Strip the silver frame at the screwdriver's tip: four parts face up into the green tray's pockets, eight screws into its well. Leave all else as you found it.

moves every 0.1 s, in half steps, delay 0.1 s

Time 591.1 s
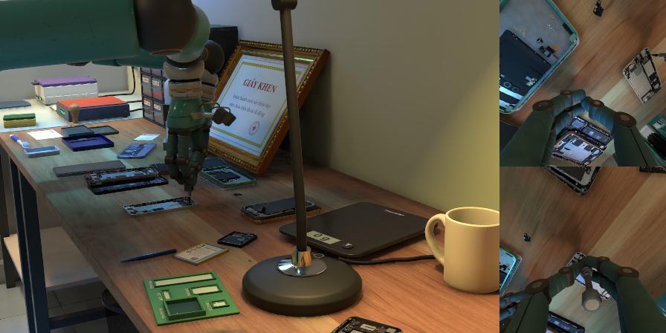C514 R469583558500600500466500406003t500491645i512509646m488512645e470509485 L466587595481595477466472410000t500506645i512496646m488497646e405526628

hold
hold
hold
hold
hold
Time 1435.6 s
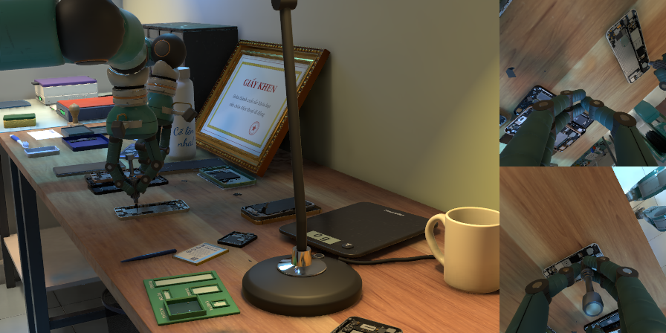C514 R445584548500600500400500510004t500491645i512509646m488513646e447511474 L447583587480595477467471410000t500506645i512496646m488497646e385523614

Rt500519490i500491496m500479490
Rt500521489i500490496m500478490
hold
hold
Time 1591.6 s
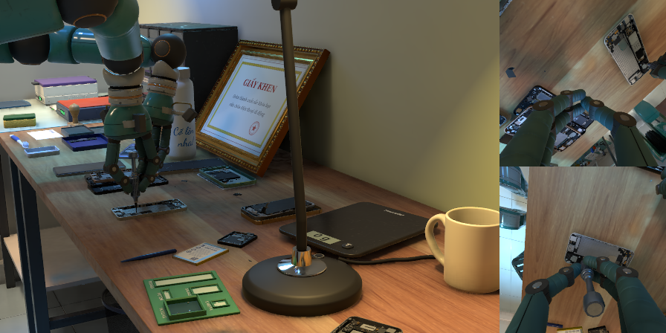C514 R443584549500600500571500570003t500491645i512509646m488513645e445499480 L447583587480595477467471410000t500506645i512496646m488497646e385523614

R500504498500430500500
R500506498500420500500
R499506496500414500500
R501504496498414500500e501506496
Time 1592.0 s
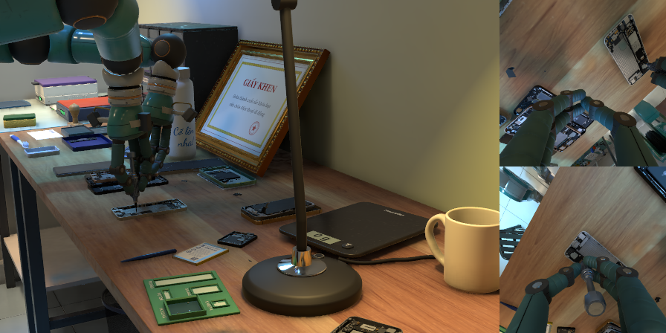C514 R443584549500600500524500597003t500491645i512509646m488513645e446500478 L447583587480595477467471410000t500506645i512496646m488497646e385523614

R501504496498414500500
R502506498500414500500
R501506496500414500500e502506498
R503504495498414500500
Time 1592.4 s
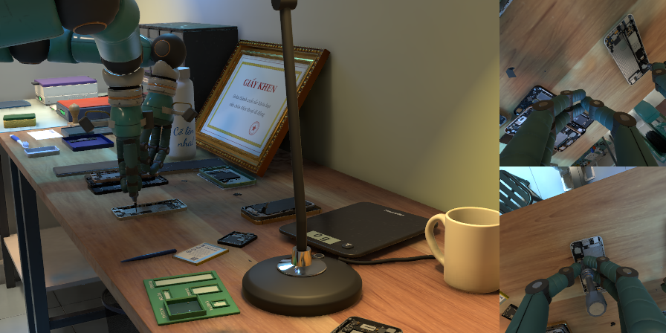C514 R443584548500600500462500593003t500491645i512509646m488513645e446501478 L447583587480595477467471410000t500506645i512496646m488497646e385523614

R504504497498412500500
R504506499500420500500
R502506500500450500500
R500506498498480500500
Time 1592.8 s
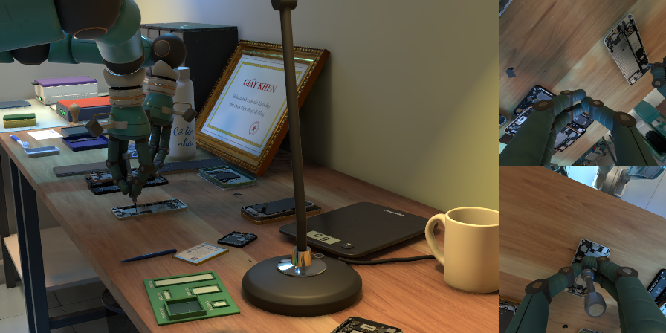C514 R444584548500600500417500556003t500491645i512509646m488513645e446503477 L447583587480595477467471410000t500506645i512496646m488497646e385523614

hold
hold
hold
hold
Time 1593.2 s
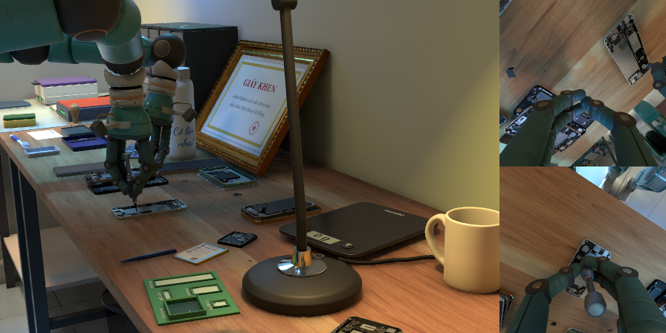C514 R444584548500600500415500553003t500491645i512509646m488513645e446503477 L447583587480595477467471410000t500506645i512496646m488497646e385523614

hold
hold
hold
hold
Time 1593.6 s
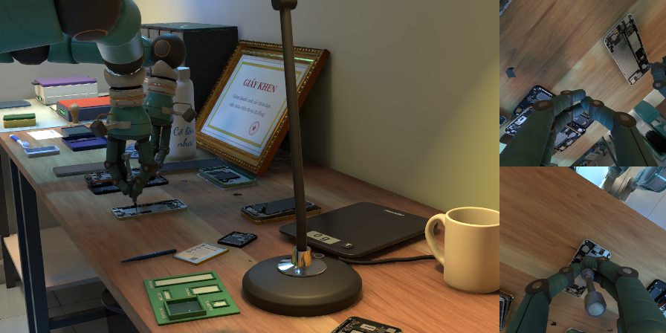C514 R444584548500600500415500553003t500491645i512509646m488513645e446503477 L447583587480595477467471410000t500506645i512496646m488497646e385523614

hold
hold
hold
hold
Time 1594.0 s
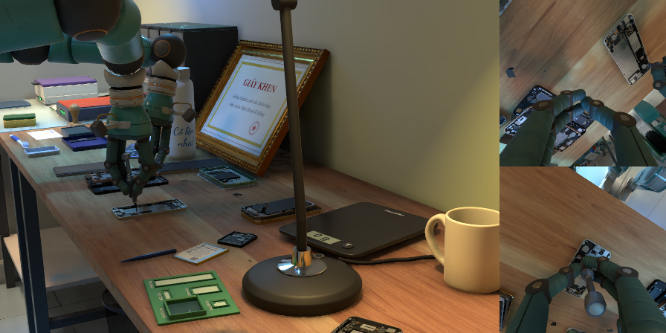C514 R444584548500600500415500553003t500491645i512509646m488513645e446503477 L447583587480595477467471410000t500506645i512496646m488497646e385523614

R502504498500476500500e500498498
R502504498500450500500
R502504500498430500500
R504504499498420500500e501506504
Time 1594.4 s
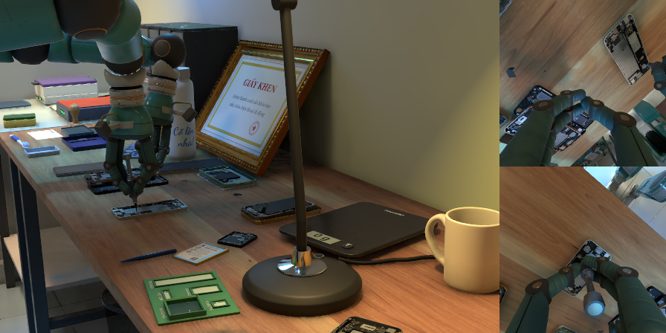C514 R444584548500600500405500531003t500491645i512509646m488513645e446503477 L447583587480595477467471410000t500506645i512496646m488497646e385523614

R504504501500416502500
R502504502500414502500
R502504502498414500500e500506502
R502504502498414498500
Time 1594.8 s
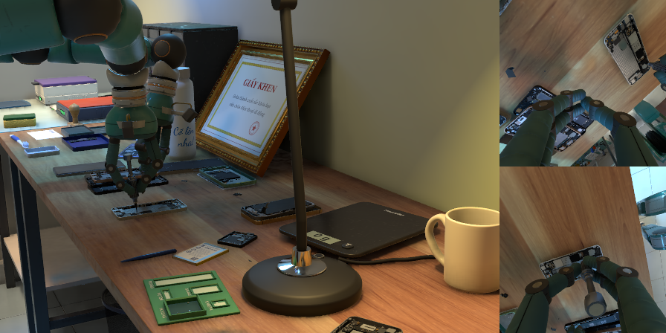C514 R445584548500600500403500477003t500491645i512509646m488513645e447504476 L447583587480595477467471410000t500506645i512496646m488497646e385523614

R500504502500414500500
R500504502500414500500e500502502
R502504502500414500500
R501504504498420500500
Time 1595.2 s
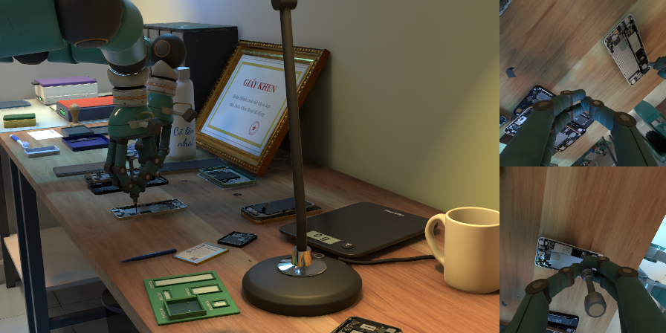C514 R445584549500600500441500419003t500491645i512509646m488513645e447505477 L447583587480595477467471410000t500506645i512496646m488497646e385523614

R500504502498450500500
R500504500500480500500
hold
hold
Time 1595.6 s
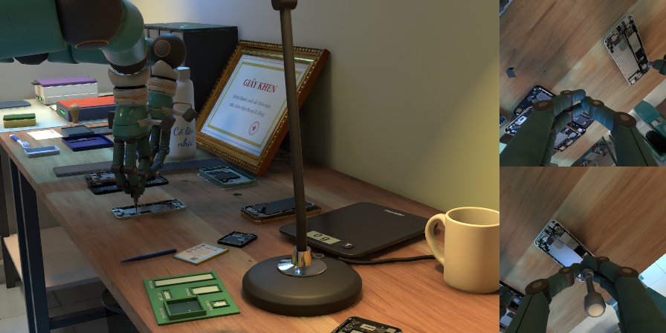C514 R445584549500600500469500405003t500491645i512509646m488513645e447506477 L447583587480595477467471410000t500506645i512496646m488497646e385523614

hold
hold
hold
hold
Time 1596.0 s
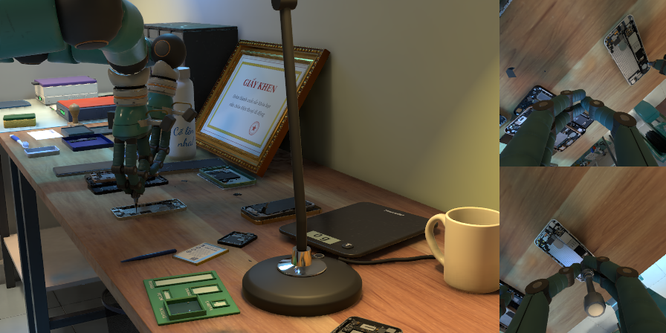C514 R445584549500600500469500405003t500491645i512509646m488513645e447506477 L447583587480595477467471410000t500506645i512496646m488497646e385523614

hold
hold
hold
hold
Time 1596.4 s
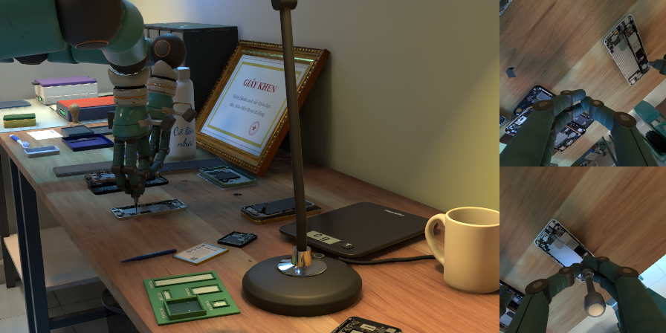C514 R445584549500600500469500405003t500491645i512509646m488513645e447506477 L447583587480595477467471410000t500506645i512496646m488497646e385523614

hold
R500502500
R500498500
hold
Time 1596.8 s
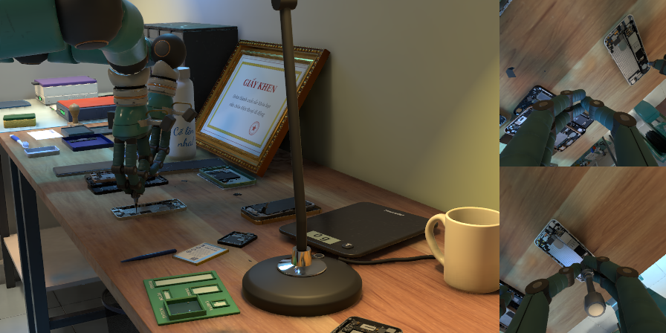C514 R445584549500600500469500405003t500491645i512509646m488513645e447506477 L447583587480595477467471410000t500506645i512496646m488497646e385523614

R500500498t500518491i500491496m500479490
Rt500513494i500495498m500482492
R500502500
R500504500
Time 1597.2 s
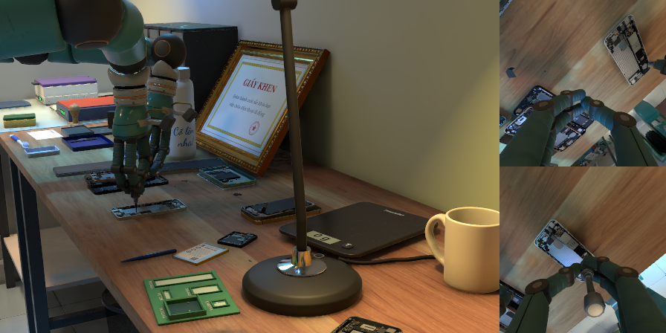C514 R445584549500600500468500405003t500491645i512509646m488513646e447505477 L447583587480595477467471410000t500506645i512496646m488497646e385523614

R500506500
Rt500516492i500493497m500481491
Rt500518491i500491496m500479490
Rt500520489i500489495m500477489
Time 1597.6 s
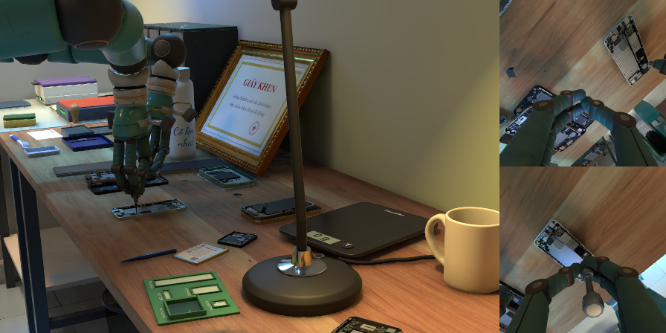C514 R445584549500600500468500405003t500491645i512509646m488513645e447506477 L447583587480595477467471410000t500506645i512496646m488497646e385523614

hold
Ri500490496
hold
hold
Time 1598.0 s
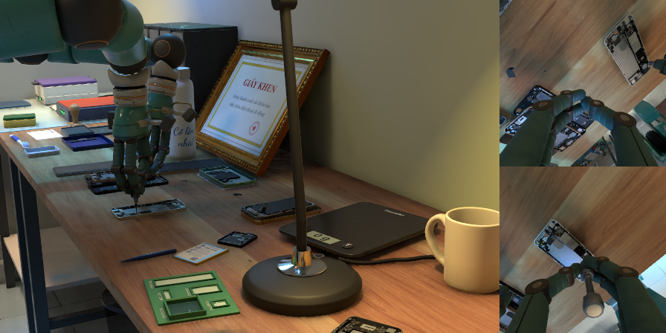C514 R445584549500600500468500405003t500491645i512509646m488513645e447506477 L447583587480595477467471410000t500506645i512496646m488497646e385523614

hold
hold
hold
hold
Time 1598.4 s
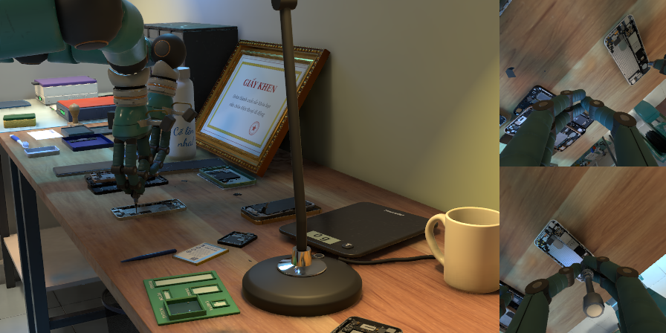C514 R445584549500600500468500405003t500491645i512509646m488513645e447506477 L447583587480595477467471410000t500506645i512496646m488497646e385523614

hold
hold
R500504500
R500500500
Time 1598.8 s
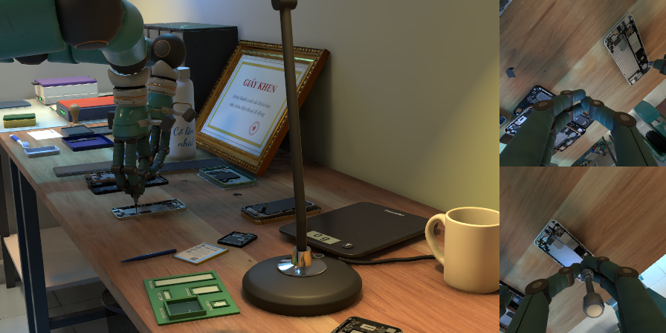C514 R445584549500600500468500405003t500491645i512509646m488513645e447506477 L447583587480595477467471410000t500506645i512496646m488497646e385523614

R500496500
R500496500
R500496500t500515493i500494498m500481492
R498498500t500513494i500495498m500482492
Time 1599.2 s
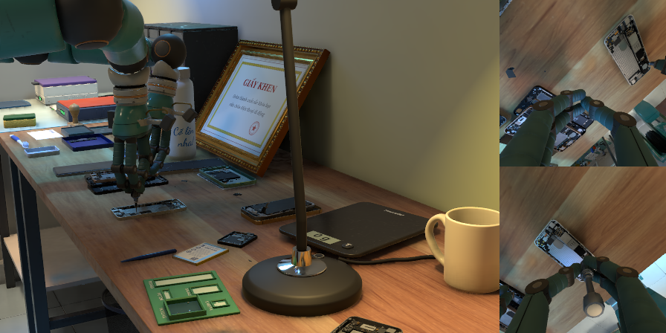C514 R445584549500600500468500405003t500491645i512509646m488513645e447505477 L447583587480595477467471410000t500506645i512496646m488497646e385523614

hold
hold
R500504500
hold
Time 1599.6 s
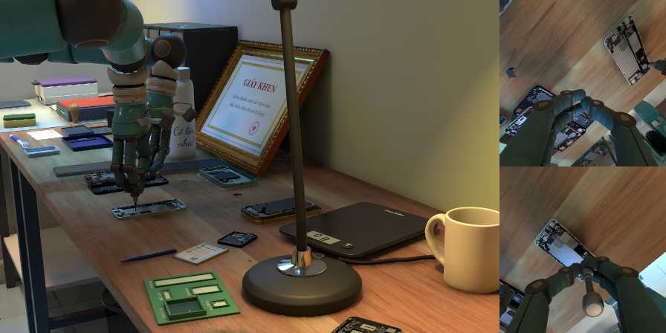C514 R445584549500600500468500405004t500490645i512509646m488513646e447505477 L447583587480595477467471410000t500506645i512496646m488497646e385523614

R500504500
R500504500
R500506500
Rt500515493i500494498
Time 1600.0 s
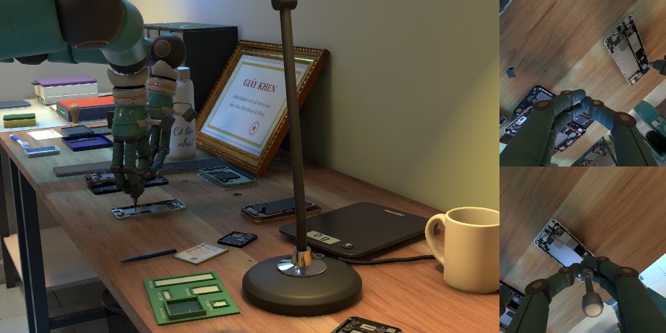C514 R445584549500600500468500405004t500490645i512509646m488513645e447506477 L447583587480595477467471410000t500506645i512496646m488497646e385523614

Rt500517492i500492497m500480491
Rt500519490i500490496m500478490
Rt500520489m500477489
hold
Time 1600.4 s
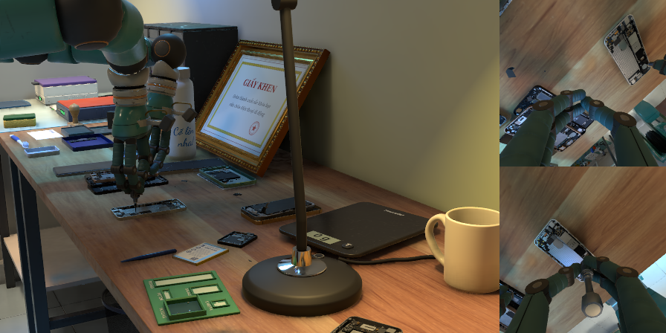C514 R445584549500600500468500405003t500491645i512509646m488513645e447506477 L447583587480595477467471410000t500506645i512496646m488497646e385523614

hold
hold
hold
hold
